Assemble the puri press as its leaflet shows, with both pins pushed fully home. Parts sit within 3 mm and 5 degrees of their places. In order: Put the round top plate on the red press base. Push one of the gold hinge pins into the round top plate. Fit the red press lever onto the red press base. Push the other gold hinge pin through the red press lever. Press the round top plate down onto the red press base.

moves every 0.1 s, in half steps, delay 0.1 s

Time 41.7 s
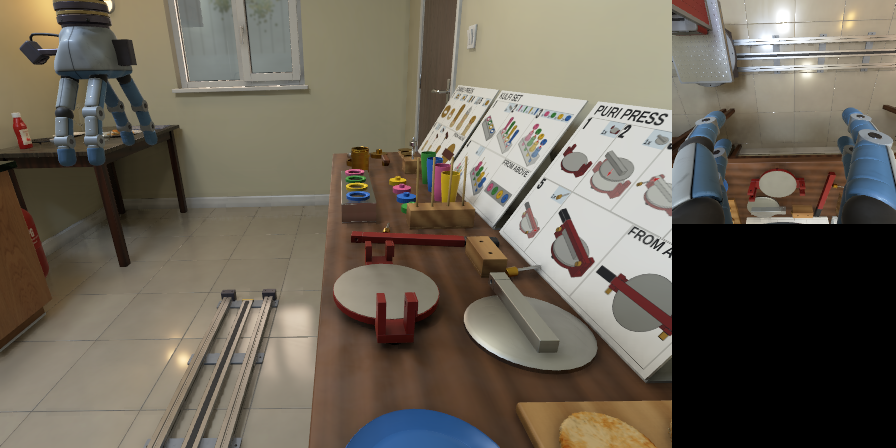C522 R419524388500600500501500600126t518426647i518574647m482574647r482426647e415397318

hold
B500505500
B500517500
B500533500
B500547500
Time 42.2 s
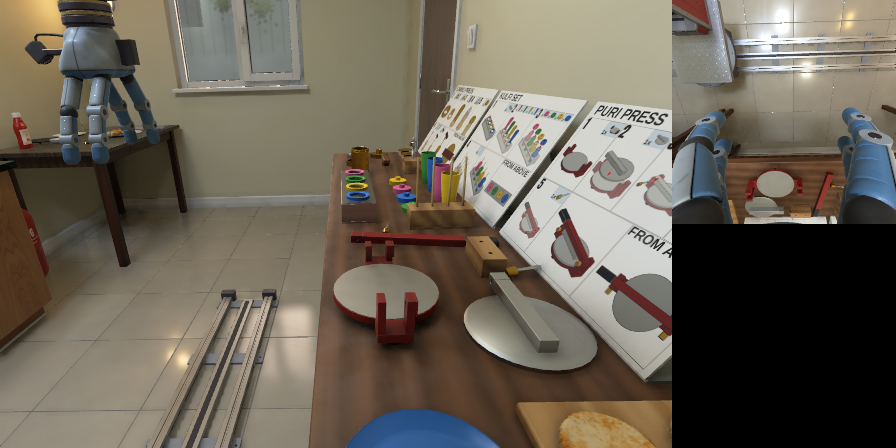C522 R419524392500600500501500600126t518426647i518574647m482574647r482426647e415397321

B500556500
B500558500
B500553500
B500542500
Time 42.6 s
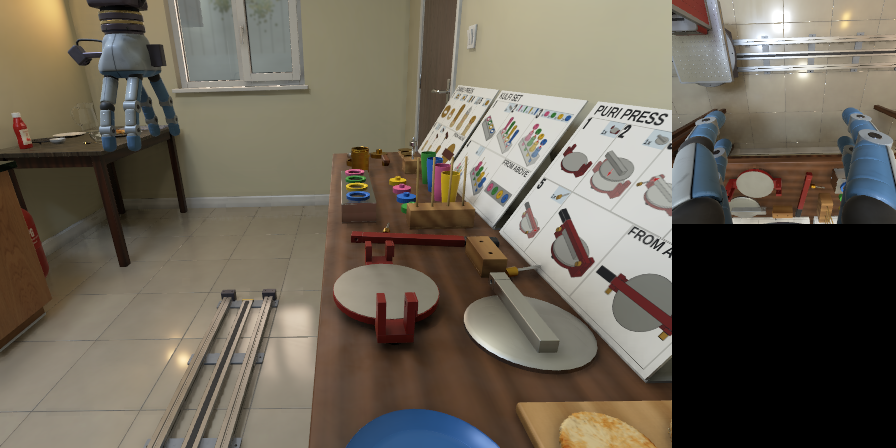C522 R420524415500600500501500600126t518426647i518574647m482574647r482426647e415397342

B500527500
B500511500
hold
hold
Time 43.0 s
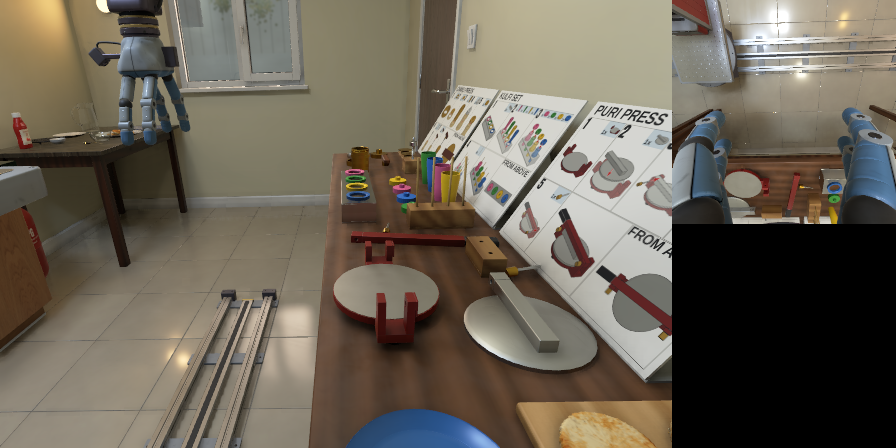C522 R420524425500600499501501600126t518426647i518574647m482574647r482426647e416397355

hold
hold
hold
R502502499
R506512499e509512500
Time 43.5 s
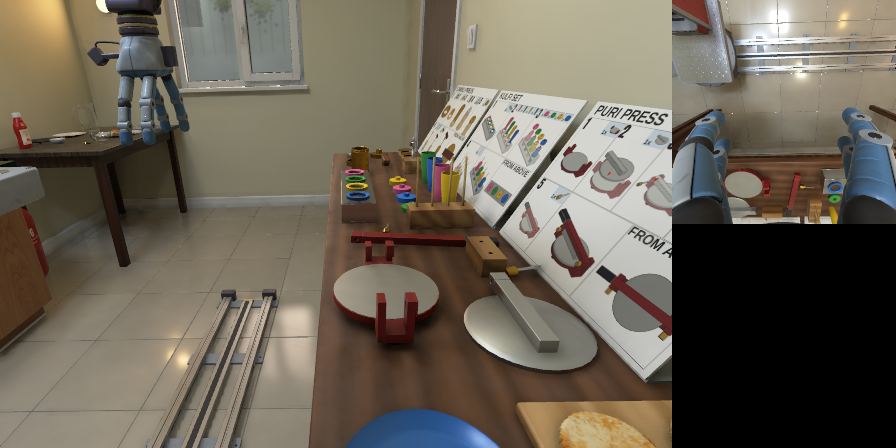C522 R420524424500600500501500600126t518426647i518574647m482574647r482426647e416397354

R509528500e520528499
R511544499e525544501
R518550500e530548501
R527546500e534546501
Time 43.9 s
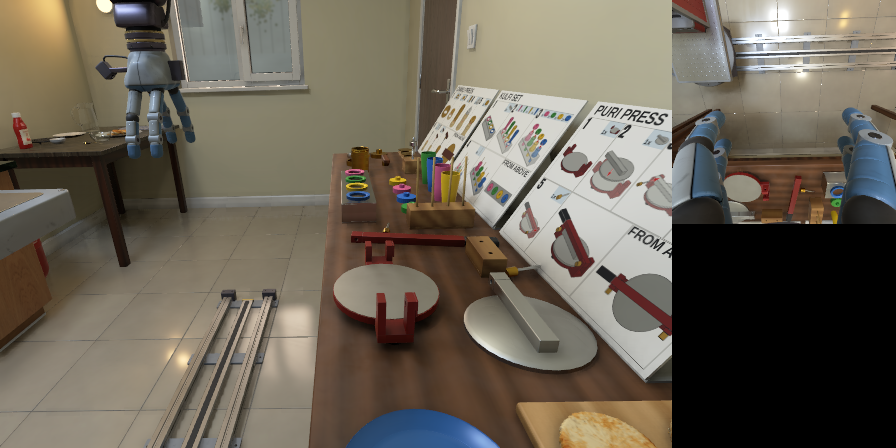C522 R422531424500600499501501600126t518426647i518574647m482574647r482426647e419402355

R530536501e534540497
R515518499
hold
hold
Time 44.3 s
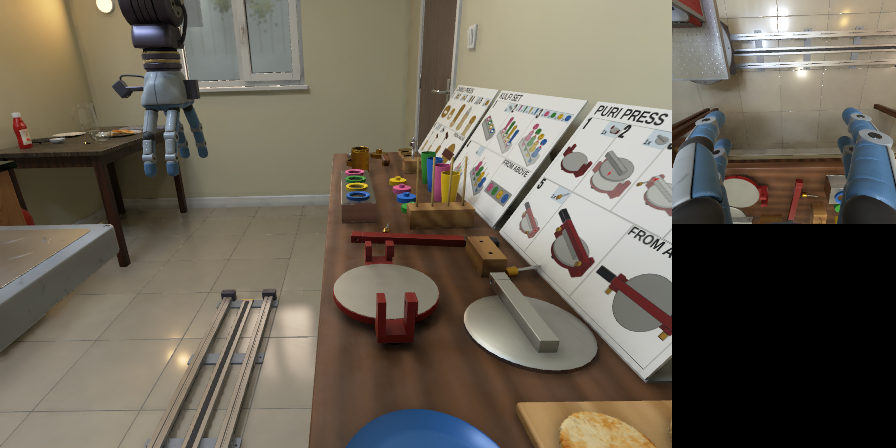C522 R427537424500600500501500600126t518426647i518574647m482574647r482426647e425410354

hold
hold
hold
hold
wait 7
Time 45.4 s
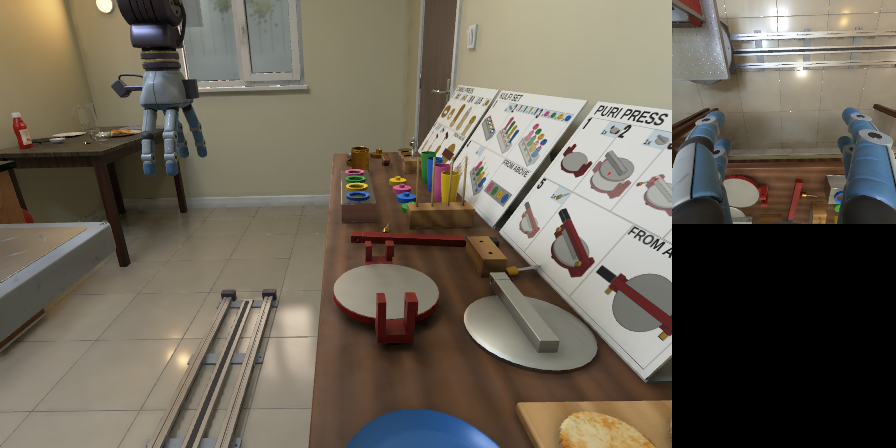C522 R426537424500600500501500600126t518426647i518574647m482574647r482426647e425410354

R523498502500504500500t500501500i500499500m500499500r500501500
R550494502500510500500t500504500i500496500m500496500r500504500
R584488503500522500500t500508500i500492500m500492500r500508500
R604484507500530500500t500510500i500490500m500490500r500510500
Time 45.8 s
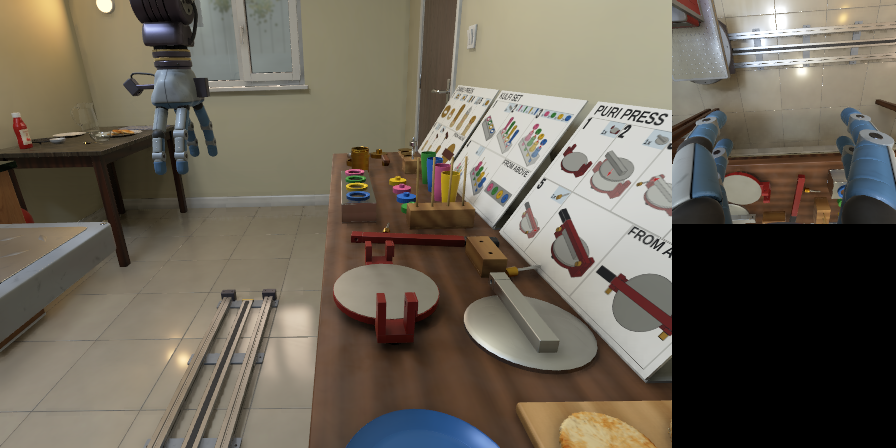C522 R433536424500600499506501600126t518429647i518571647m482571647r482429647e427410354

R621484505500538500500t500510500i500490500m500490500r500510500
R623488500500542500500t500508500i500490500m500490500r500510500
R623492493500542500500t500506500i500489500m500489500r500511500
R624498484499540498500t500505500i500489500m500489500r500511500
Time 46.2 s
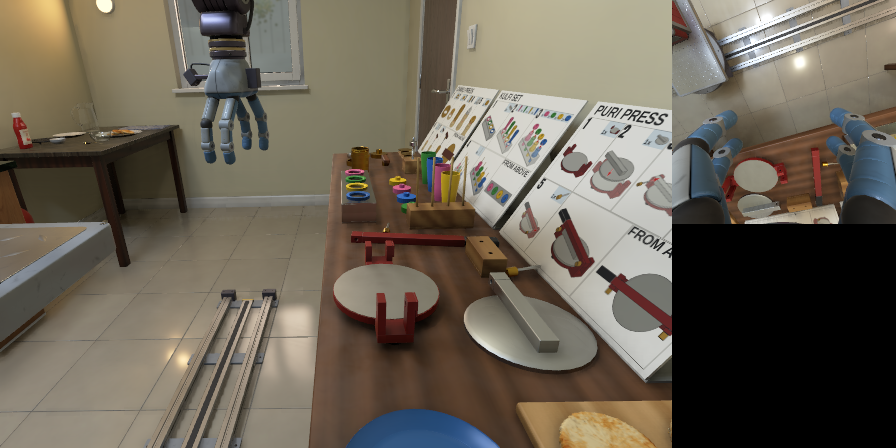C522 R457533425499600500533501594102t518441647i518558647m482558647r482442647e439410353

R621504474499534498500t500506500i500489500m500489500r500511500
R617512462499528498500t500507500i500489498m500489498r500511498
R612520451502526499500t500508500i500489493m500489493r500511493
R607524445502528499500t500508500i500489489m500489489r500511489
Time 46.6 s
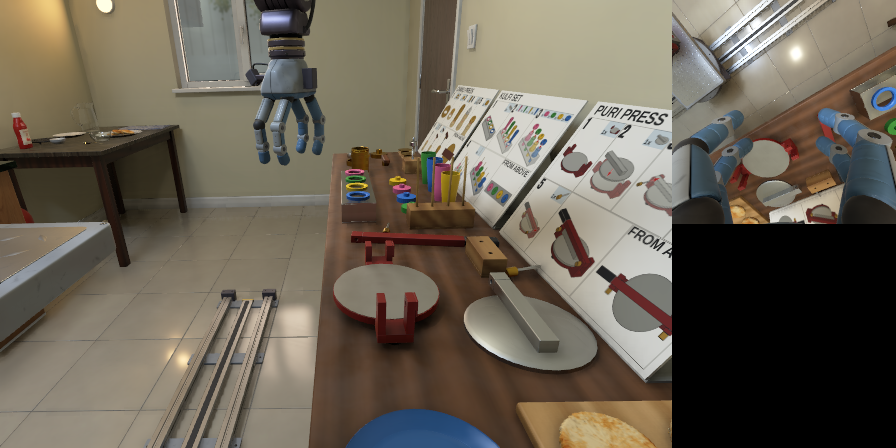C522 R482535418499600499554501584080t518449647i518545646m482545646r482455646e453412351

R600528437500532500500t500508497i500490486m500490486r500510486
R597534430499536498500t500509494i500490490m500490490r500510490
R595536426499538498500t500509490i500490494m500490494r500510494
R592538425499540498500t500509488i500496498m500496498r500503498
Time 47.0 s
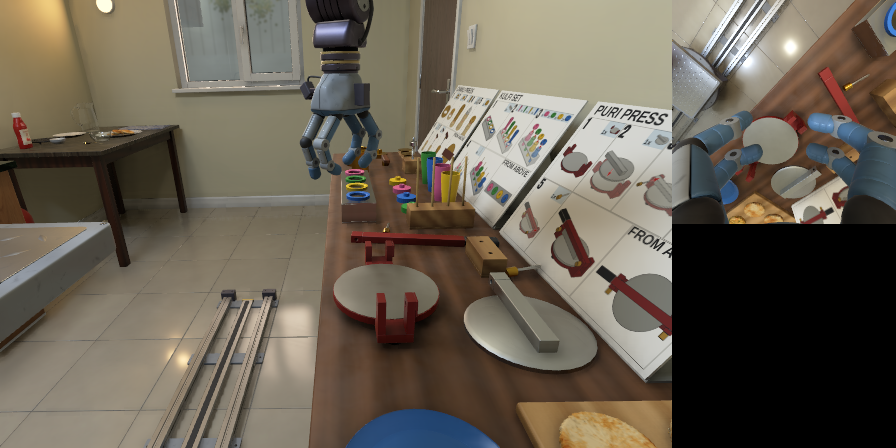C522 R503541405499600500572500569055t518460643i518531632m482531632r482469632e465414346

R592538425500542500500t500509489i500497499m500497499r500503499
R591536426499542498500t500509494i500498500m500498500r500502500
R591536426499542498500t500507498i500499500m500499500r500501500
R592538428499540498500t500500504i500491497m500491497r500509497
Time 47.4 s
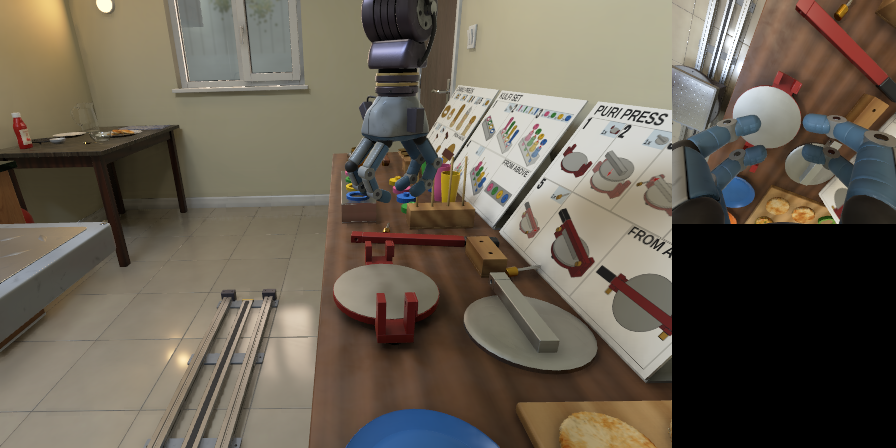C522 R522548390500600500589501545039t518471631i518526631m482526631r482473631e478417341

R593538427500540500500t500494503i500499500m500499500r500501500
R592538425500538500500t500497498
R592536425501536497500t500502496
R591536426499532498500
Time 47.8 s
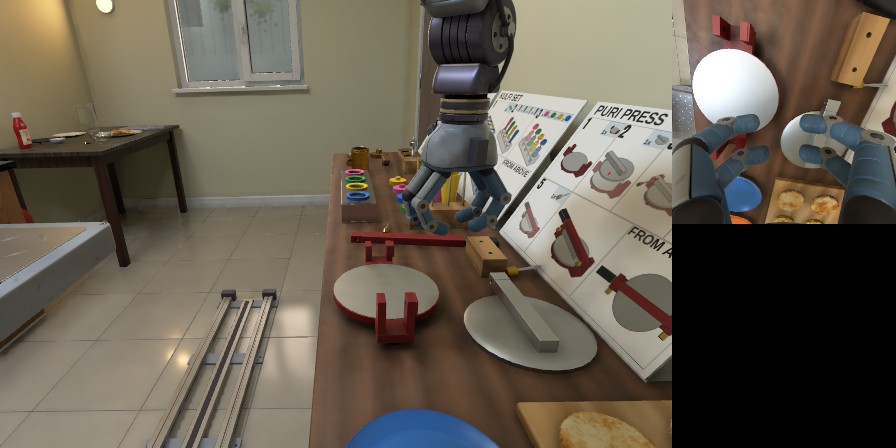C522 R541556374499600500598501518039t518469632i518524630m482524630r482476630e491423334

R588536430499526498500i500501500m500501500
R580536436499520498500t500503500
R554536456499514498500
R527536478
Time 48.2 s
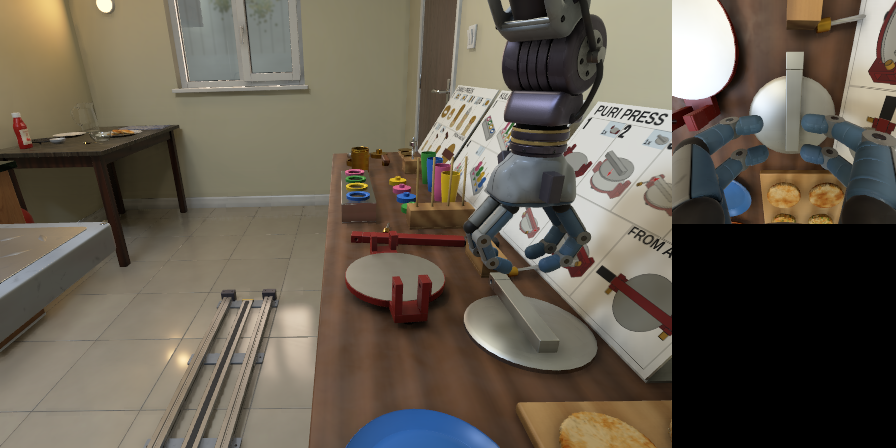C522 R558564360500600500600500501036t518473630i518525631m482525631r482475631e502431326

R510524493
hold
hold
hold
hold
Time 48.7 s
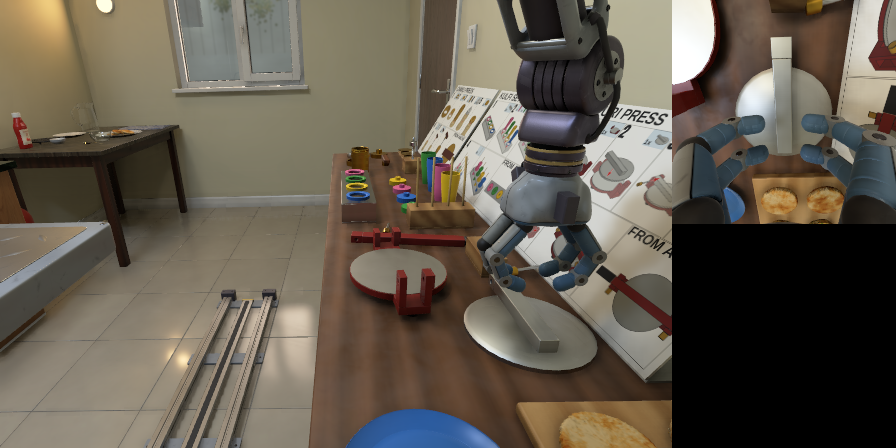C522 R561568359500600500600500499035t518474630i518525631m482525631r482475631e505435325

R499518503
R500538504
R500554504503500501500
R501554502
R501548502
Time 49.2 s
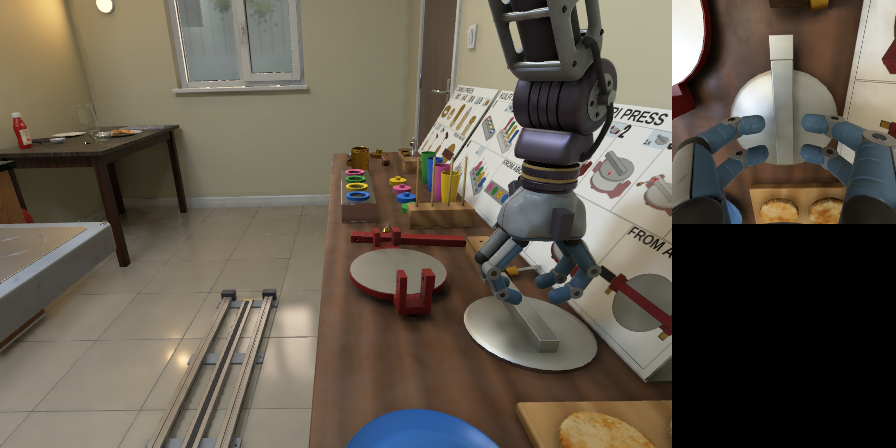C522 R561574359500600500600500499035t518474630i518525631m482525631r482475631e507440327

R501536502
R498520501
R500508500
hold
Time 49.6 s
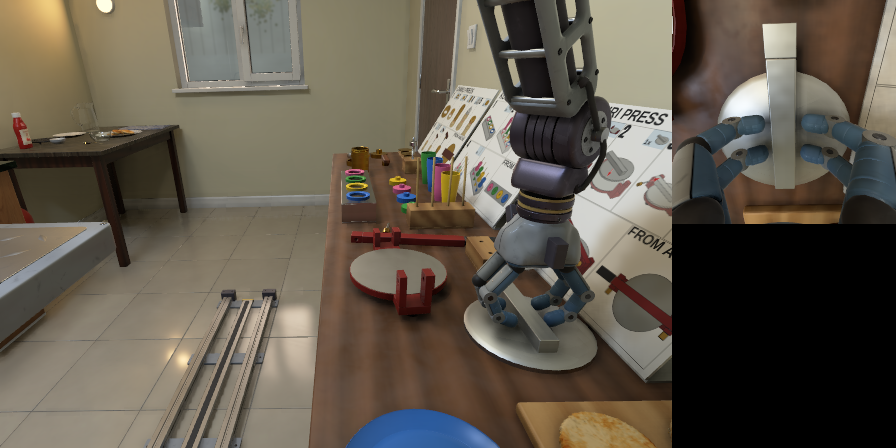C522 R561582360500600501600500499035t518474630i518525631m482525631r482475631e509446328

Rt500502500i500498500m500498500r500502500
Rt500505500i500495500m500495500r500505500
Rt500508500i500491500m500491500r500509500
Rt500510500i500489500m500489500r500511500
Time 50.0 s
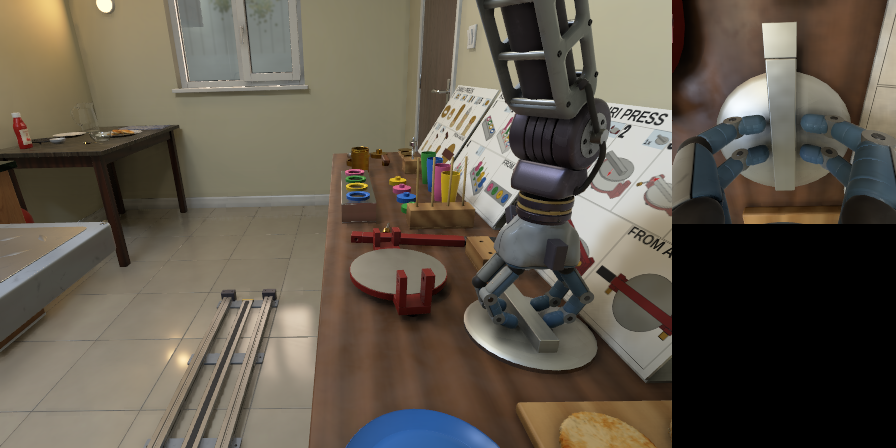C522 R561582360500600501600500499032t518476630i518524631m482524631r482476631e509446328

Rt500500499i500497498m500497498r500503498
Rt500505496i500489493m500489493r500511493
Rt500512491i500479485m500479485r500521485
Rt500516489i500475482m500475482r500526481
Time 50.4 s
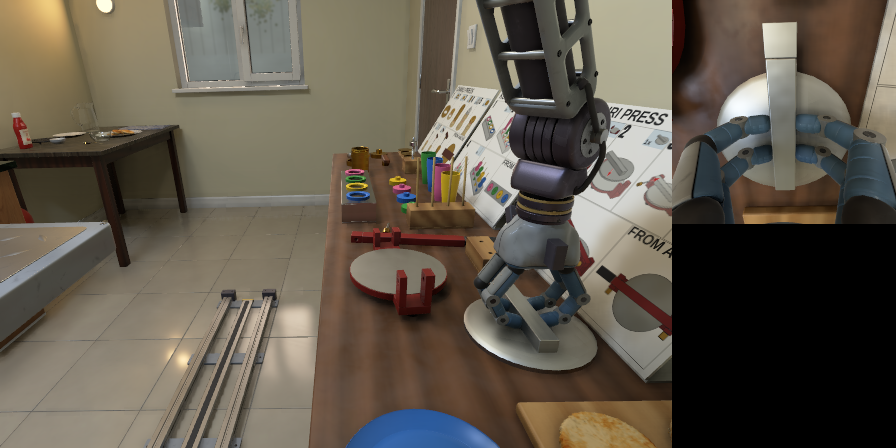C522 R561582360500600501600500499021t518481630i518518630m482518630r482482630e509446328

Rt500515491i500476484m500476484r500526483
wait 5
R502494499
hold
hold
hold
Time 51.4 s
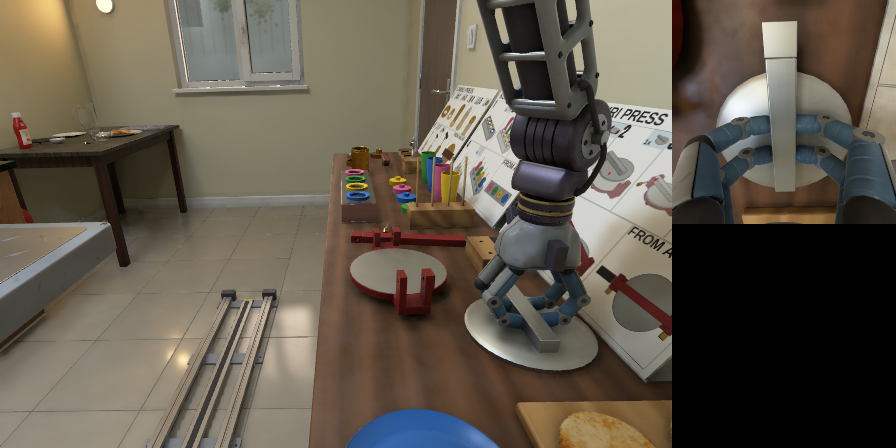C522 R561582359500600501600500499019t518482629i518517629m482517629r482483630e509446328

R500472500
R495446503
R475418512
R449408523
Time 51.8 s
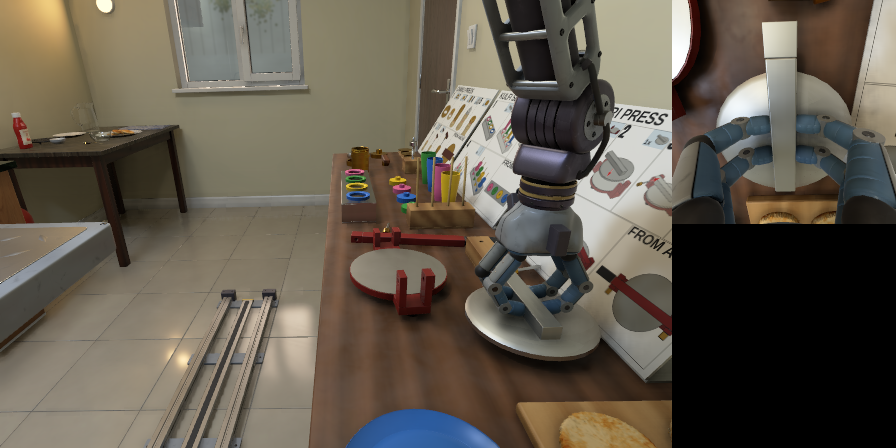C522 R560576360500600501600500499019t518482629i518517629m482517629r482483630e508443327

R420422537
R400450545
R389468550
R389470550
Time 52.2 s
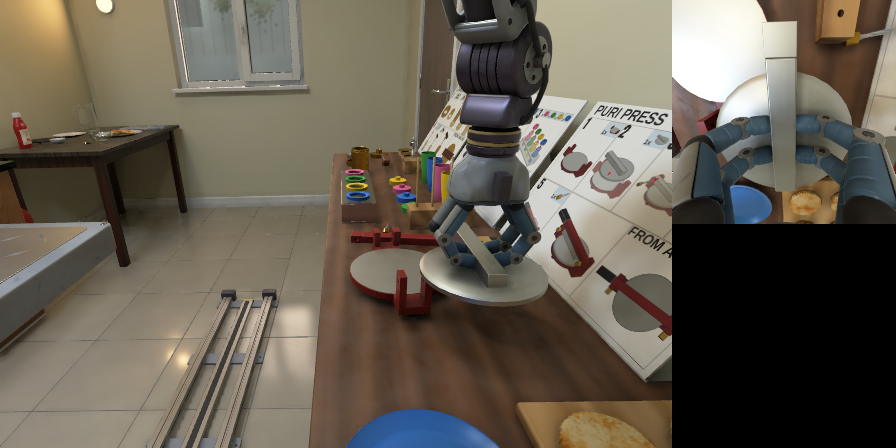C522 R543563368500600501600500499019t518482629i518517629m482517629r482483630e497427330

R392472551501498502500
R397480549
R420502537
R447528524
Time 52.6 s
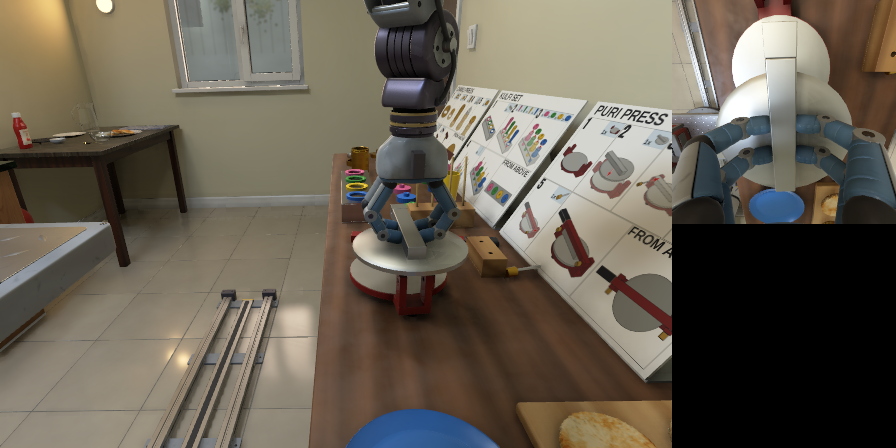C522 R521559378500600501600500500019t518482629i518517629m482517629r482483630e484419337

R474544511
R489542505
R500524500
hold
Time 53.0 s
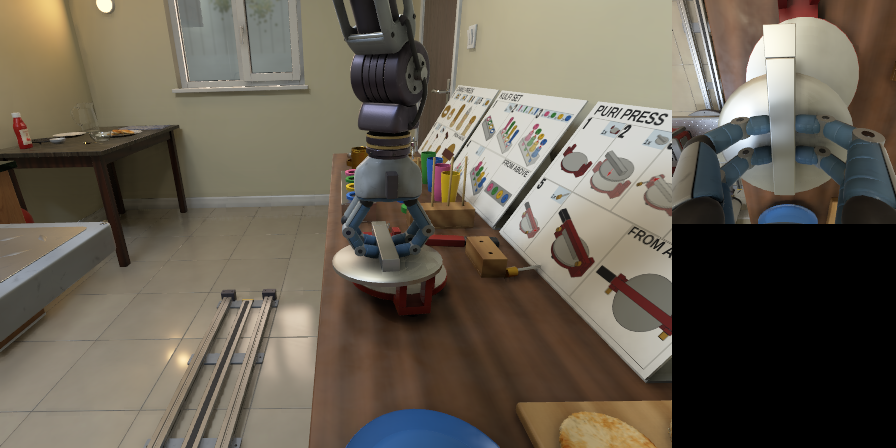C522 R516566381500600501600500500019t518482630i518517629m482517628r482482629e482423342

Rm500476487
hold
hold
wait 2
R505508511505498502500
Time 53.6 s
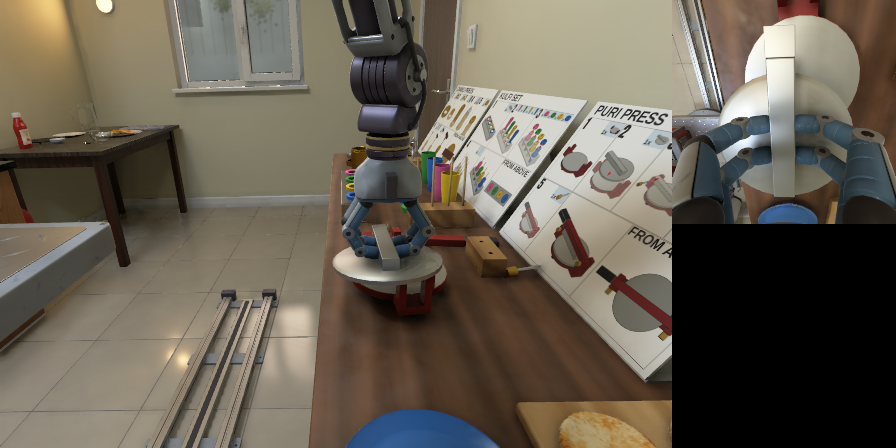C522 R516567381500600500600500500019t518482630i518517629m482517628r482482629e482424343

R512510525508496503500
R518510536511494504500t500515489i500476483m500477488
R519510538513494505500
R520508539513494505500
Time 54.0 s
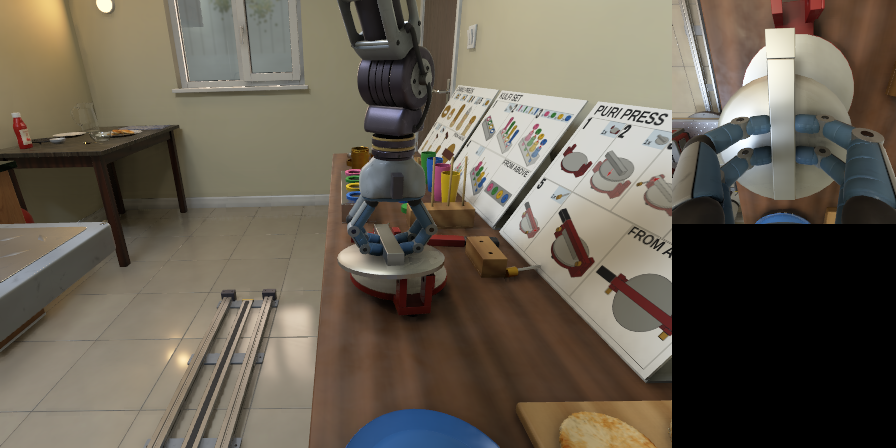C522 R518568386499600503600501502019t518482630i518517630m482517628r482482628e483426344

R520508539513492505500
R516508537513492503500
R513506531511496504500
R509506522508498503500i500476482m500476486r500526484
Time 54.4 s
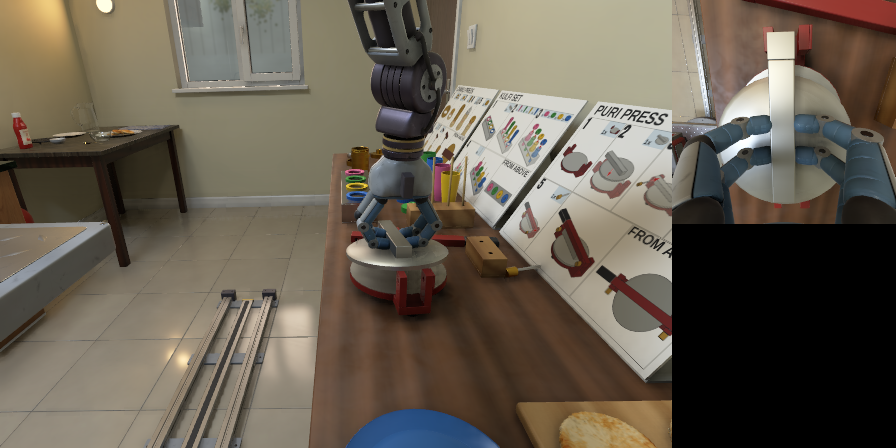C522 R522568393497600509600502507019t518482630i518517630m482517628r482482628e485430345

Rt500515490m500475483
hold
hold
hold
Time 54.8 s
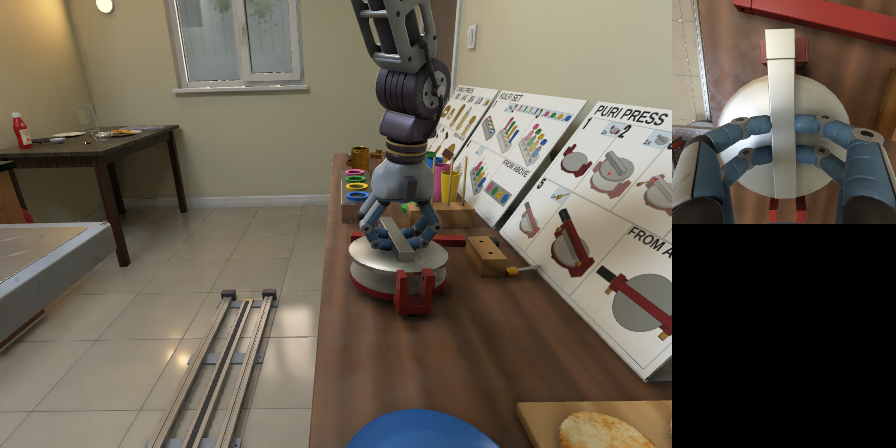C522 R522570395496599511600504508019t518482630i518517630m482517629r482482629e486432346

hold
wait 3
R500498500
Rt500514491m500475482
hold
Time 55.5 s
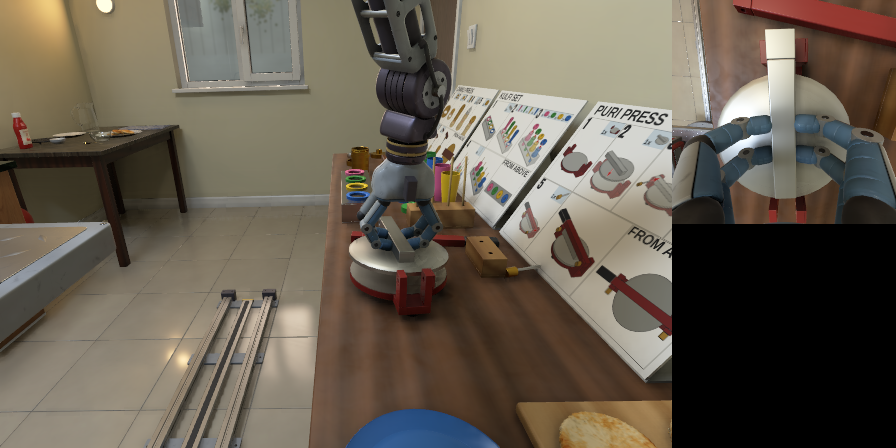C522 R522570395496599511600504507019t518482630i518517630m482517629r482482629e486432345

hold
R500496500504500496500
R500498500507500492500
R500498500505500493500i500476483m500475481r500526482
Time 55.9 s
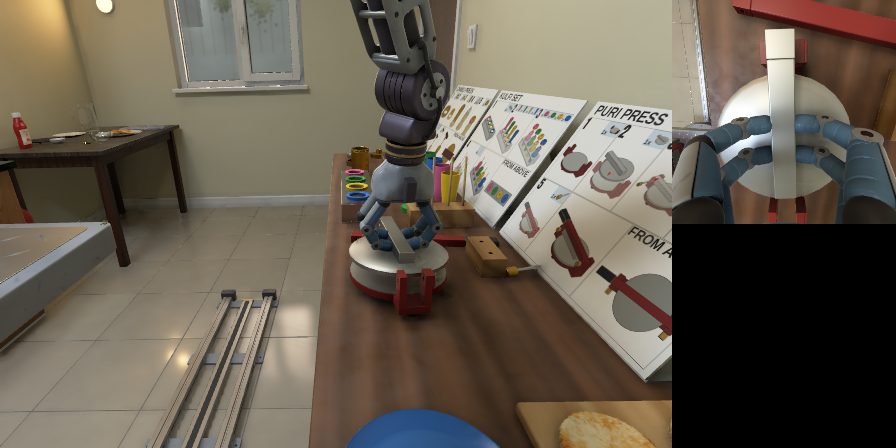C522 R522570396498599514600501508019t518482630i518517630m482517629r482482629e486432345

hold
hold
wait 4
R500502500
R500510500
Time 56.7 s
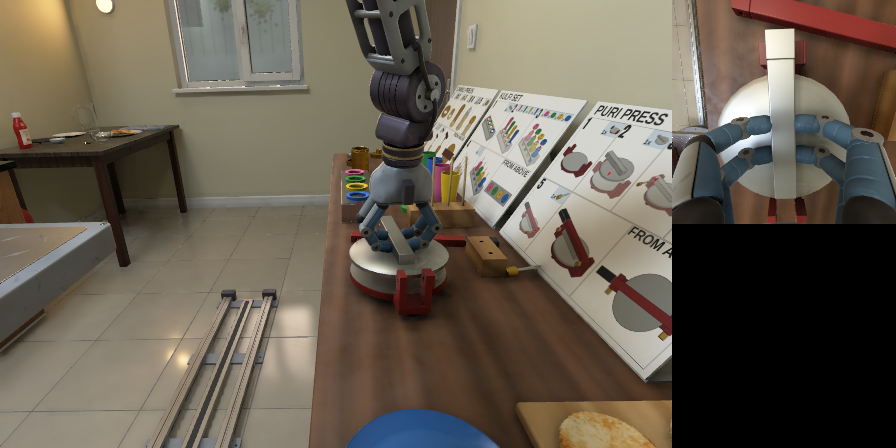C522 R523570396500599515600499507019t518482630i518517630m482517629r482482629e486431345

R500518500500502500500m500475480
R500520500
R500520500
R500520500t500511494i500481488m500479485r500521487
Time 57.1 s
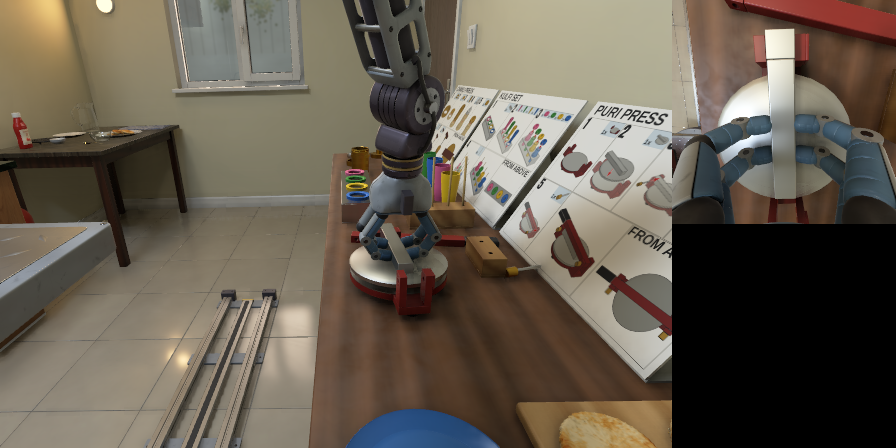C522 R523575396500599515600499507019t518482630i518517630m482517629r482482629e487434346

R500512500t500504498i500493497m500492496r500508497
Rt500499500i500500501m500499500r500501500
Ri500501500m500501500r500500501
Rt500499500r500499500
Rt500499500i500501500m500501500
Rt500497500i500503500m500503500r500497500
Rt500493501i500507500m500507501r500493501
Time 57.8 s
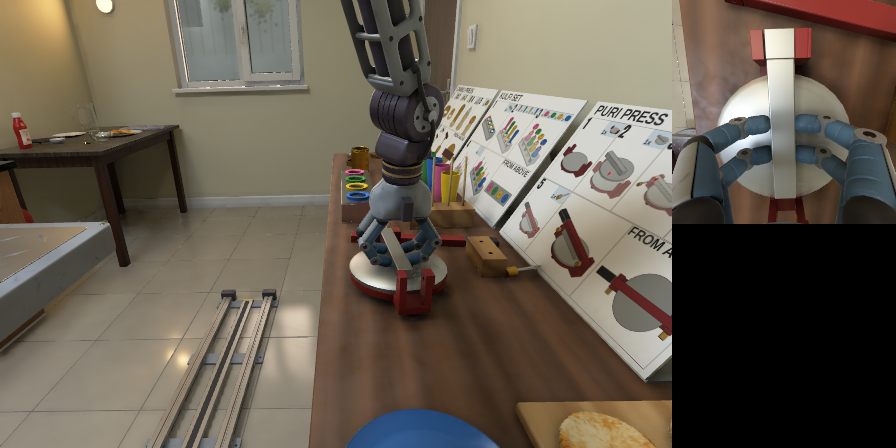C522 R523577396500599515600499507023t518480630i518518630m482519629r482481630e487436347

Rt500495500i500508500m500508501r500492501
Rt500497500i500505500m500508501r500492501
Ri500501500m500506501r500493501
Rm500505501r500495502
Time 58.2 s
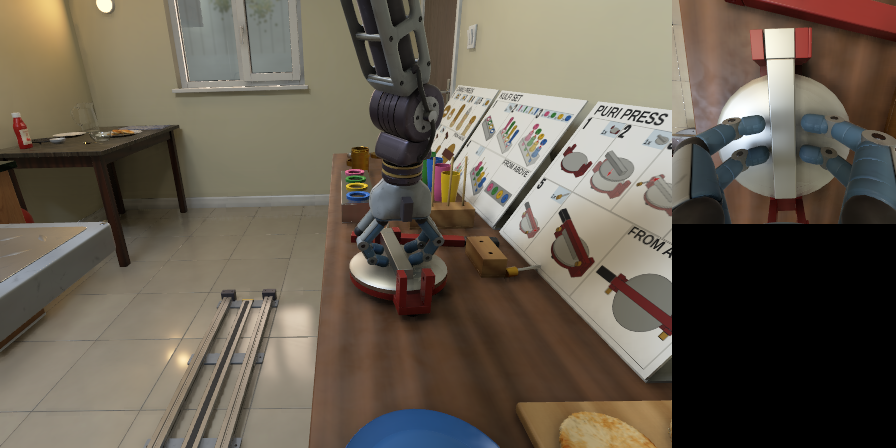C522 R523577396500599515600499507035t518474630i518525631m482525630r482475629e487436347

Rr500496502
Rm500502502
Rr500497502
hold
Rm500500502r500498502
R500500500t500501500i500498500m500500501r500499501
R502484499t500504500i500496500m500495500r500504501
